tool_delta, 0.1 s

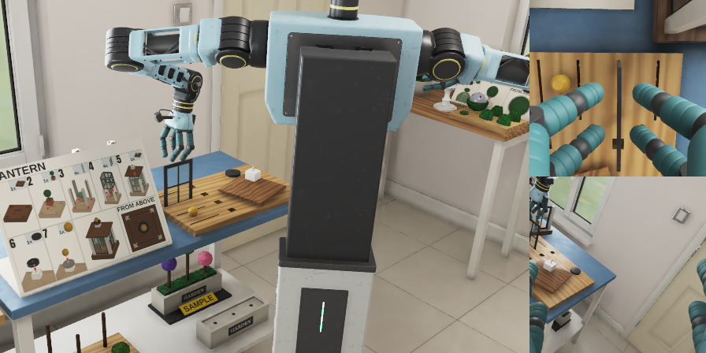R 510 432 1815, -94 12 33, 25 -43 87, 112, tips 19 -66 131, 19 66 131, -19 66 131, -19 -66 131. L -228 698 1699, -15 98 -14, -67 0 74, 20, tips 19 18 131, 19 -18 131, -19 -18 131, -19 18 131. Base. Camera 879, 2 41 91, 100 -5 0

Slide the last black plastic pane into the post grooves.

R500500500500500500500 L500500500500500500500t500500500i500500500m500500500r500500500 B500500500
